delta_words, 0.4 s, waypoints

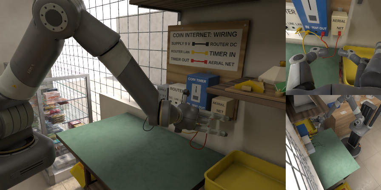R 237 325 786, 65 34 68, 72 0 -70, 27, tips 0 -26 158, 30 124 157, 0 24 160, -30 125 157. Camera 1384, 0 27 96, 100 0 0

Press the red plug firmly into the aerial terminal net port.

R left 73 down 1 near 18 tipaway 0 close 1t500499501i500500500m500500500r500500500
